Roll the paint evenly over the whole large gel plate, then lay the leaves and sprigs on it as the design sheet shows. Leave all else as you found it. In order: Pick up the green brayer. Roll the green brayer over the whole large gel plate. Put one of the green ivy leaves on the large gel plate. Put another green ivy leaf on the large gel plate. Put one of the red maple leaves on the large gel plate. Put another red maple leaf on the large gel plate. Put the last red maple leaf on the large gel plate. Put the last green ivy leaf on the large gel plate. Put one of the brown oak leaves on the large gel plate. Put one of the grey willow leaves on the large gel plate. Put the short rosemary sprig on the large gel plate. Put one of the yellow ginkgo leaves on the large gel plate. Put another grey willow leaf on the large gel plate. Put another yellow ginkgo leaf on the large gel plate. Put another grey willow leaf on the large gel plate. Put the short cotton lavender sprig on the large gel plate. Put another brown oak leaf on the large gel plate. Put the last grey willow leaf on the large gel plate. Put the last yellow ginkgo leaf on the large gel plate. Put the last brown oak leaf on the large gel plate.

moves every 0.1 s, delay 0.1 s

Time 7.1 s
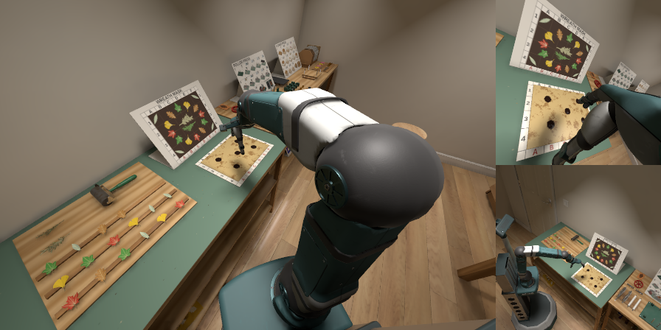C545 R493610387499600500471500596096t515488623i521606624m504606625e532536279 E483546

hold
R500498500
R500494500e500494500
R500488500e500487500
R500482500e500481500
R500477500e500479500
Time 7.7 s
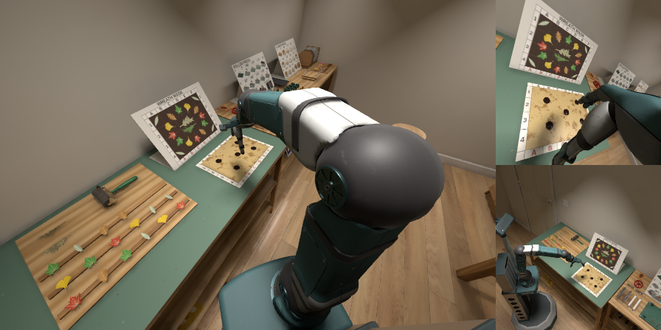C545 R493610387499600500471500596096t515488623i521606624m504606625e532536279 E483546

R500472500e500478499
R500475500e500478499
R500478500e500478500
R500480500e500478500
R500479500e500478500
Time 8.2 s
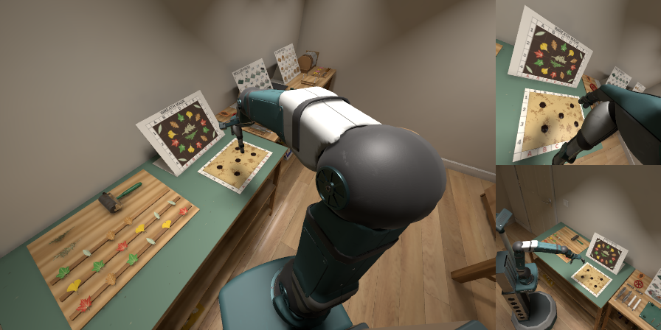C545 R493609387499600500471500596096t515488623i521606624m504606625e532536279 E483546

R500478500e500478500
R500478500e500478500
R500478500e500478500
R500477500e500478500
R500477500e500478500
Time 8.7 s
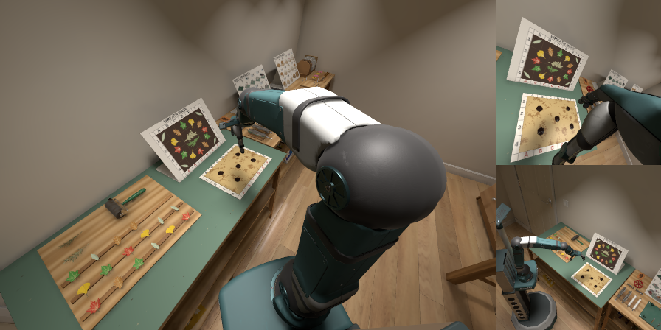C545 R493609387499600500471500596096t515488623i521606624m504606625e532536279 E483546

R501478500e500478500
R501479500e500478500
R500479500e500478500
R500480500e500478501
R500484500e499478502
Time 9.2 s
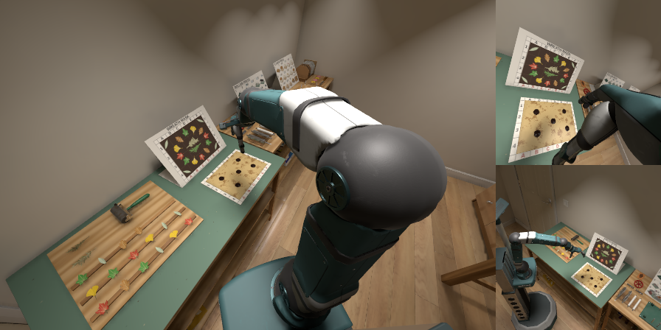C545 R493609387499600500471500596096t515488623i521606624m504606625e532536279 E483546

R500491500e499486502
R500497500
hold
hold
hold
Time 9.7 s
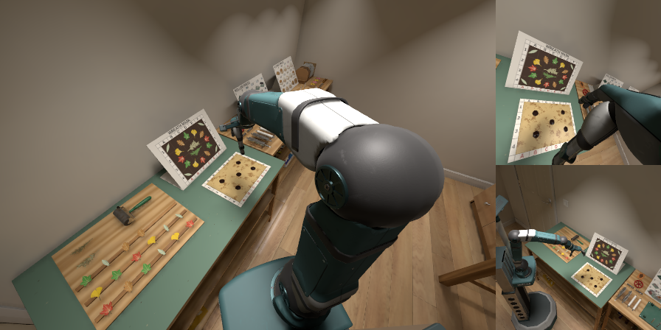C545 R493610387499600500471500596096t515488623i521606624m504606625e532536279 E483546

hold
B500500499
B500500494
B500500485
B500500475
R501500501 B500500466
B500500458
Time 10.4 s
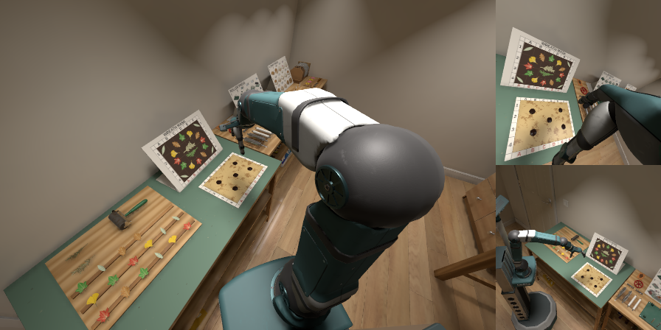C545 R493610387499600500471500596096t515488623i521606624m504606625e532536279 E483546

B500500449
B500500442
R501500500 B500500435
B500500430
B500500425
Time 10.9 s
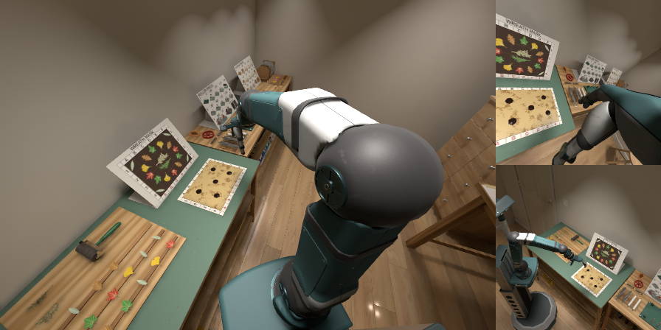C545 R494610387499600500471500596096t515488623i521606624m504606625e532536279 E483546

B500500421
B500500418
R501499500 B500500416
B500500415
B500500416
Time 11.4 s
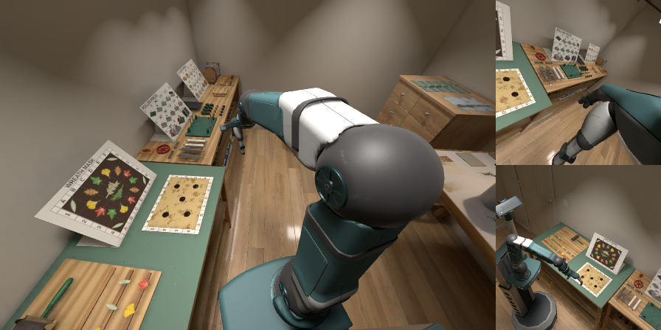C545 R494610387499600500471500596096t515488623i521606624m504606625e532536279 E483546

B500500417
B500500420
B500500423
B500500429
B500500434
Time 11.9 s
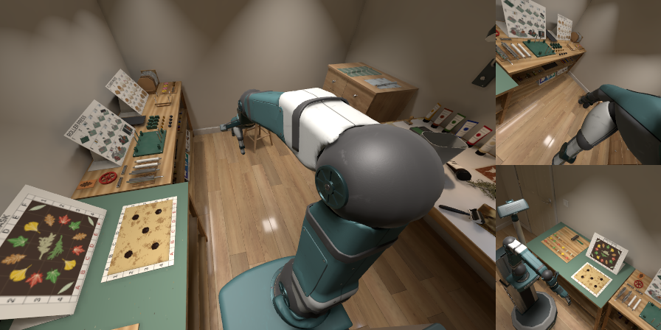C545 R494610387499600500471500596096t515488623i521606624m504606625e532536279 E483546

R500500500 B500500441
B500500448
B500500456
R500500500 B500500465
B500500474
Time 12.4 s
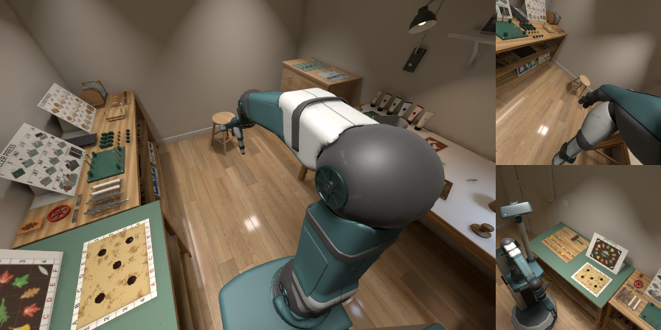C545 R494610387499600500471500596096t515488623i521606624m504606625e532536279 E483546

B500500483
R499500500
B492500499
B477500501
B461500501
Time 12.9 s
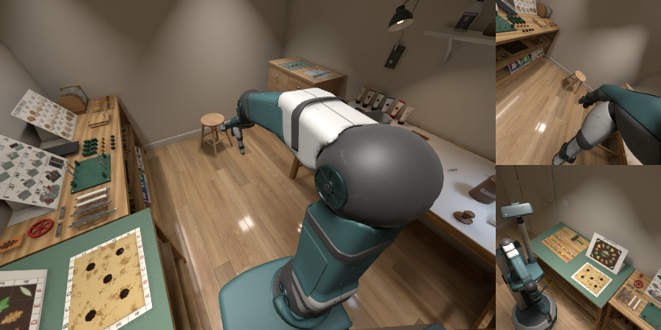C546 R493610387499600500471500596096t515488623i521606624m504606625e532536278 E483546

R502497495 B452500501
B452500501
B461500501
B476500500
B491500502
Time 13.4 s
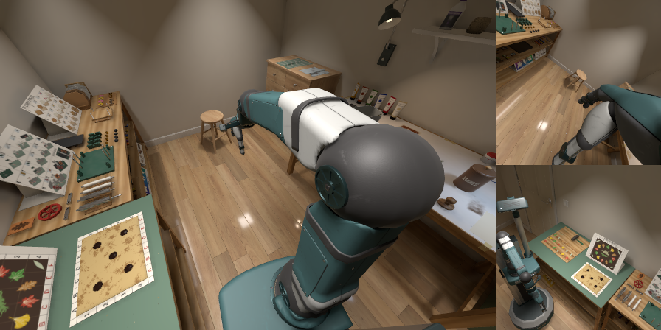C545 R493610387499600500471500596096t515488623i521606624m504606625e531536280 E483546

B499500510
B501500523
B500500536
R499499498 B500500548
B500500558
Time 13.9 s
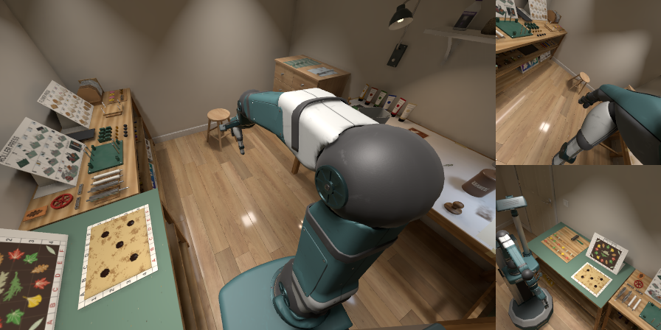C545 R493610387499600500471500596096t515488623i521606624m504606625e531536279 E483546

B500500566
B500500572
B500500577
R499500500 B500500580
B500500580
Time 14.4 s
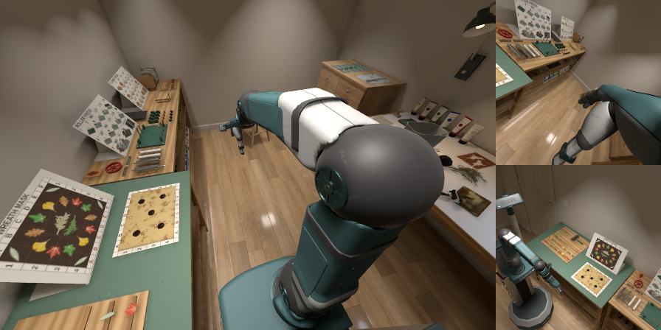C545 R493610387499600500471500596096t515488623i521606624m504606625e531536279 E483546

B500500577
B500500572
B500500566
B500500557
R501500500 B500500547
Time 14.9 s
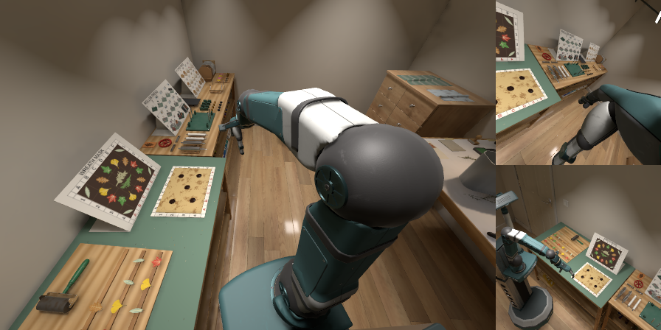C545 R493610387499600500471500596096t515488623i521606624m504606625e531536279 E483546

B500500536
B500500524
hold
R501500501
hold
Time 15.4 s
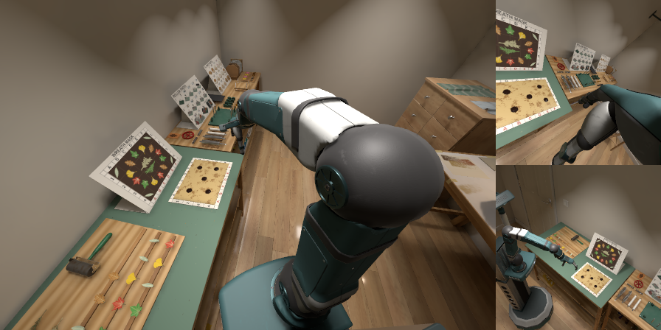C545 R493610387499600500471500596096t515488623i521606624m504606625e532536279 E483546

hold
hold
E501500
E513503
E538507
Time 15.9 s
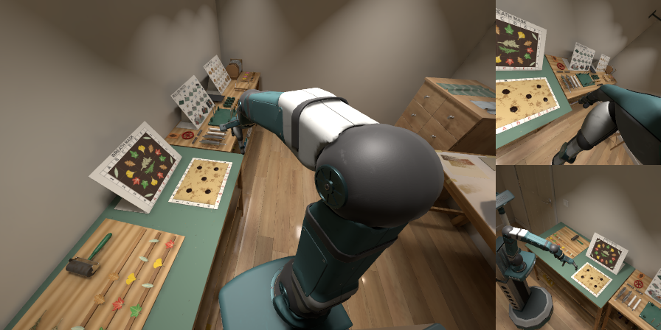C545 R494610387499600500471500596096t515488623i521606624m504606625e532536279 E483546

E570513
E603520
E630525
E648529
E656530
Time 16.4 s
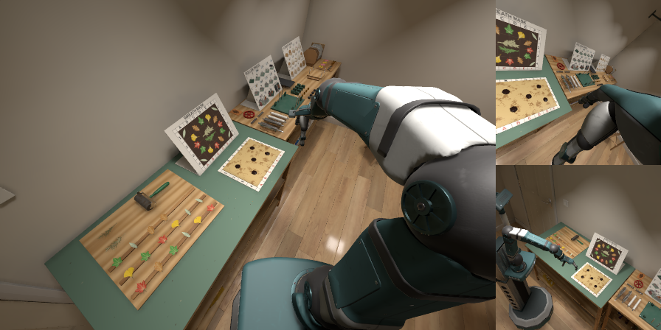C550 R563608376499600500516500599096t515488623i521606624m504606625e550534262 E509551

E653529
E639526
E615522
E582516
E547509
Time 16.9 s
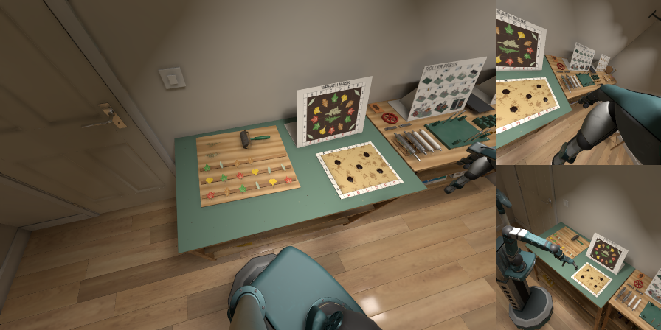C559 R644606297500600501578500562096t515488623i521606624m504606625e558532222 E551559

hold
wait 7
Ri501500500m501500500
Ri502500500m502500500
hold
hold
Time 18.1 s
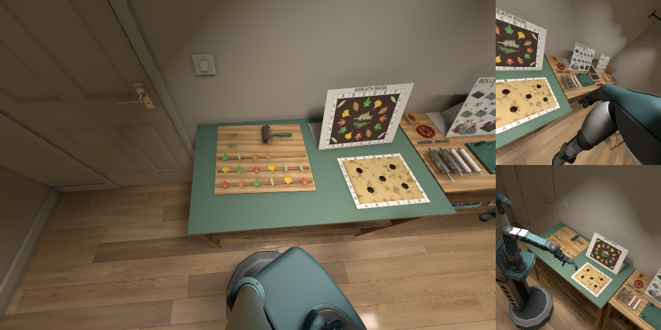C560 R651606281500600501585500553096t515488623i523605624m506606625e556531216 E558560

Ri501500500
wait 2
R492505509500497500500t500508501i500489501m500492500
R483511520500494500500t500511501i500485501m500488500
R473518533500490500500t500514501i500487500m500488500
R465522542500487500500t500512500i500489500m500488500
R460525547500485500500t500512500i500488500m500488500
